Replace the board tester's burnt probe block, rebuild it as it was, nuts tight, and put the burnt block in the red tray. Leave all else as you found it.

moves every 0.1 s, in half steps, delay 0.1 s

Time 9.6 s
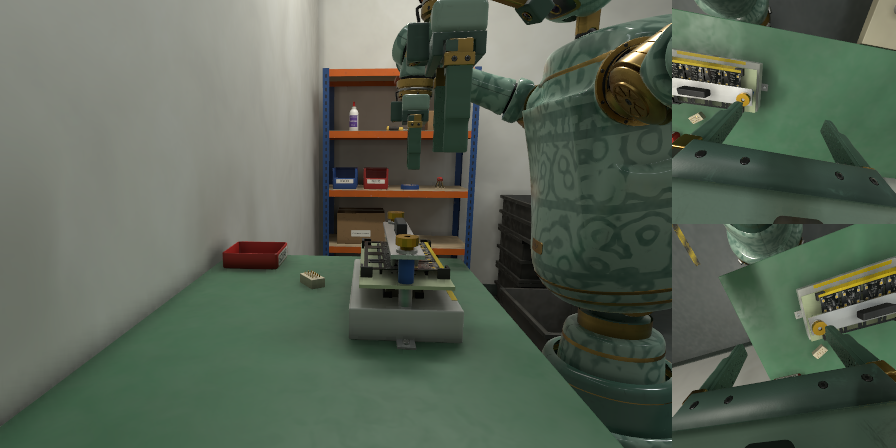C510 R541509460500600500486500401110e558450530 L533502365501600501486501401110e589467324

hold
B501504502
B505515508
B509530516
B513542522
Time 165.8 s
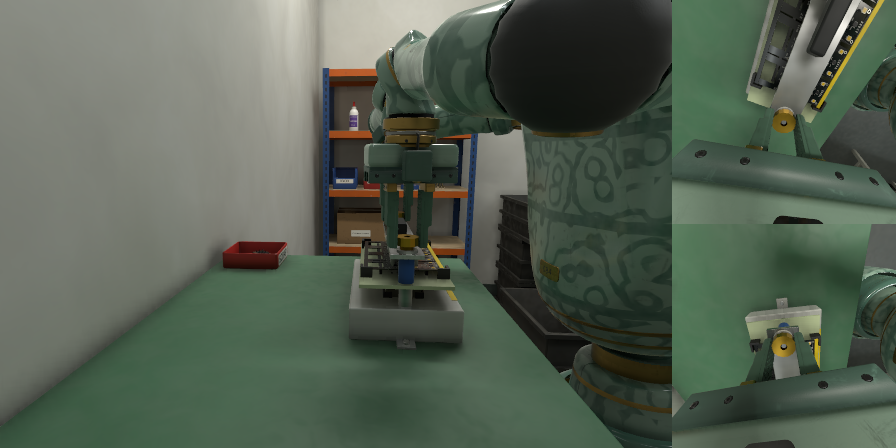C510 R531532444500600500600500505029e539489515 L527533388500600500600500509028e539487317

R502500500500522500500 L500498500500520500500
R502500500500538500500 L500498500500536500500
R502500502500528500500 L500498500498528500500
R502500502500512498500
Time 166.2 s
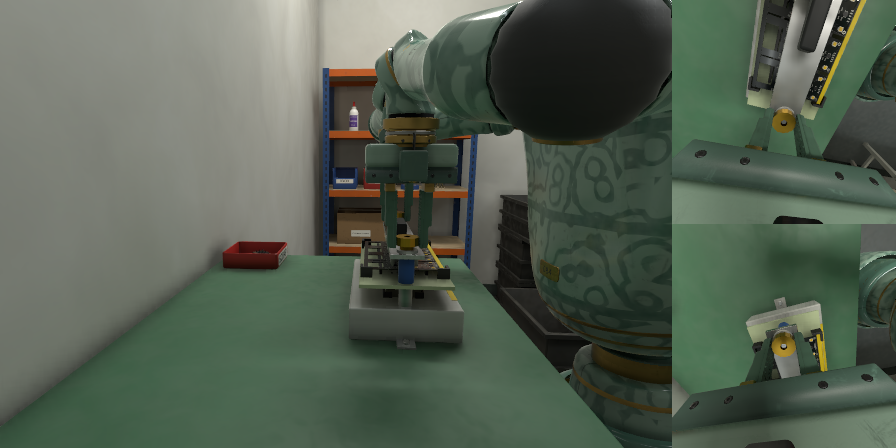C510 R531532444500600500599500488029e539490515 L528533388501600500600499493029e539489318

hold
L500498500500504502500
hold
hold
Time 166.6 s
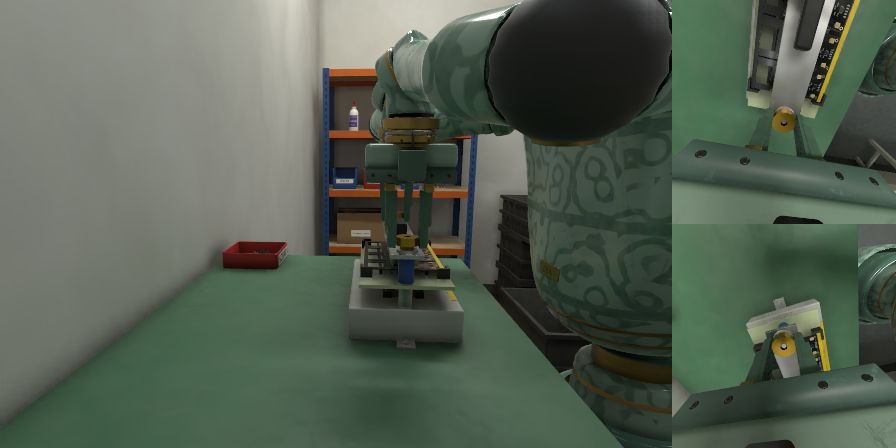C510 R531532444500600500599500486029e539490515 L528533388500600500600500491029e539489318

R502500500500500500515 L500498500500502500515
hold
hold
R502498500
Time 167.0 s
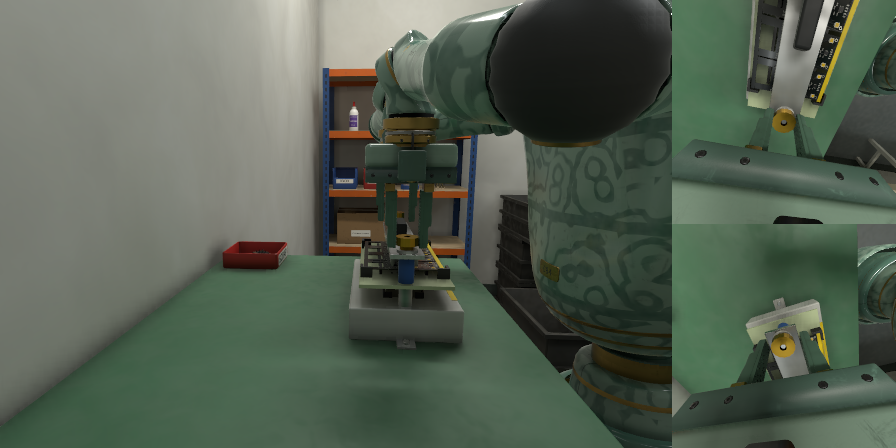C510 R531532444500600500599500486044e539491515 L528533388501600500600499491029e539489318

hold
L502500502500500500500
R500496500 L502496502
R500480500 L502480500
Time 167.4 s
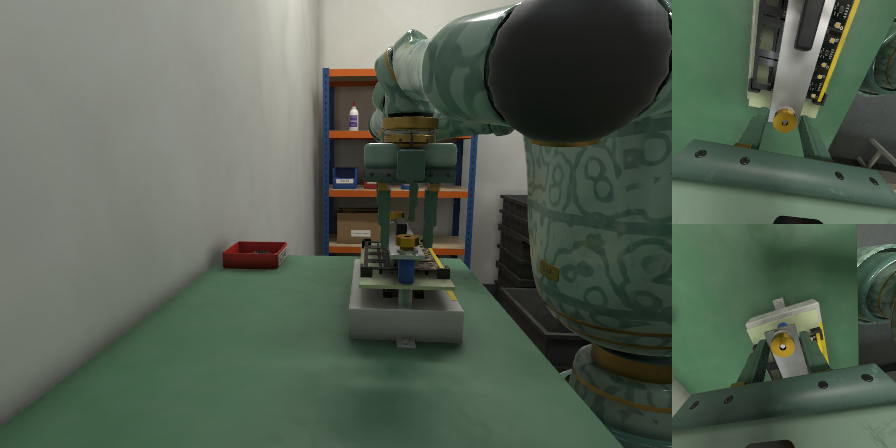C510 R532532444500600500599500486044e539490515 L527532388500600500600500491044e539488318

R500460502 L502460498
R504438507500492500500 L502440491500492500500
R504428518502484500500 L503430483500482500500
R505442536500466500500 L503444463500466500500
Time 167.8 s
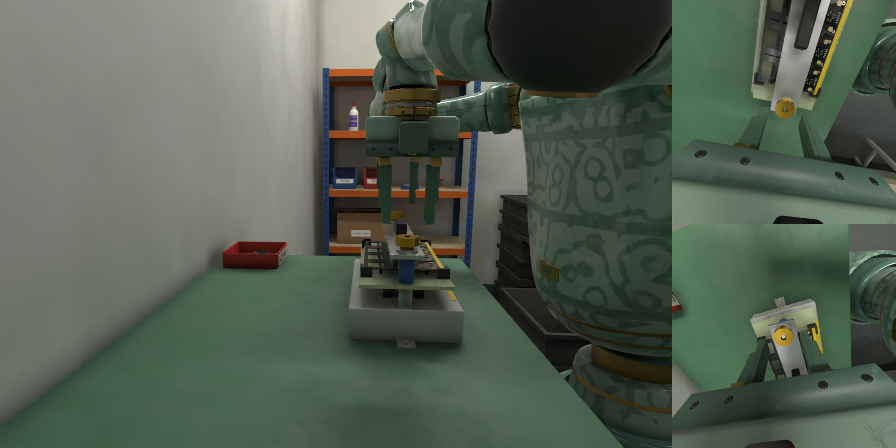C510 R532520446500600500600500492044e538482516 L527521386500600500600500497044e539478316

R508466558500446500500 L503466442500446500500
R512484581500424500500 L502484420500424500500
R515494595500410498500 L501494404500410500500
R515498593500412498500 L501500406500412498500
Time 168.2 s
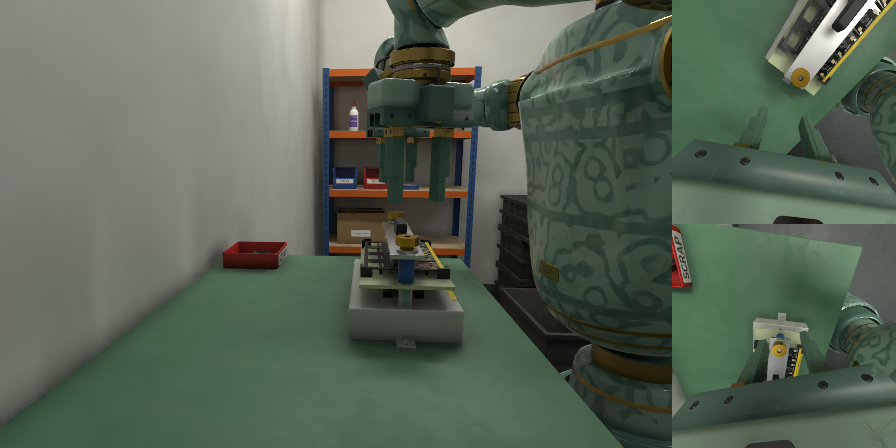C510 R534516462500600499590500544044e550475531 L528516370500600501587500549044e550472301

R512500581500424500500 L502500418500424498500
R508500558502446502500 L501500443498446500500
R505500536502466500500 L501500465498468500500
R503498516502484500500 L501500484498486500500
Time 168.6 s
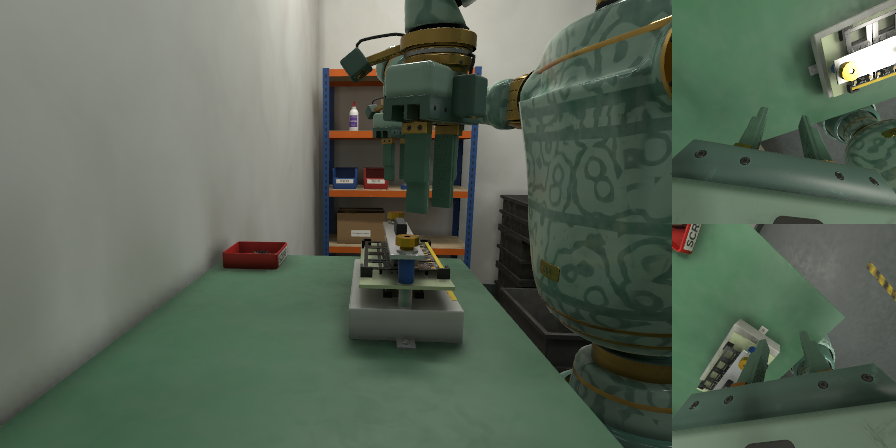C510 R536516475500600500563500578044e562473542 L528516356500600501559500581044e560470292

hold
R500500500500500500500
R500500500 L500498500500500500500
hold
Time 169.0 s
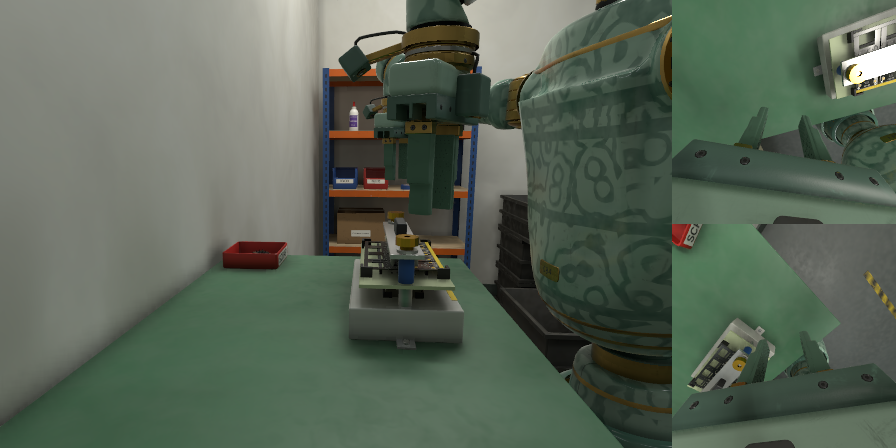C510 R536516476500600500561500579044e563473542 L528516356500600500558500582044e561470292

hold
L502500500
hold
hold
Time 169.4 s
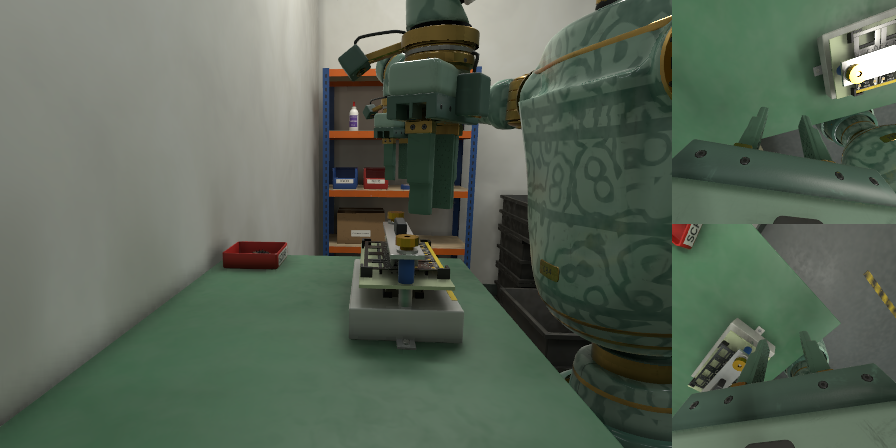C510 R536516476500600500562500579044e563473542 L528516356500600500558500582044e561470292

hold
hold
hold
hold
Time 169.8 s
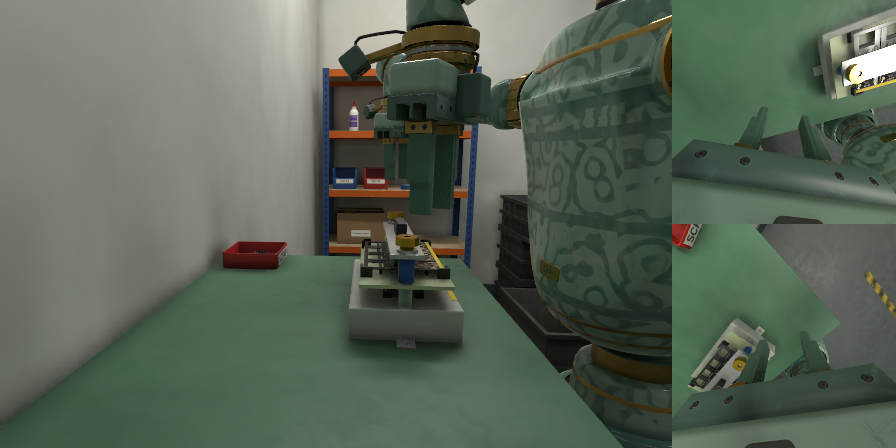C510 R536516476500600500562500579044e563473542 L528516356500600500558500582044e561470292

done
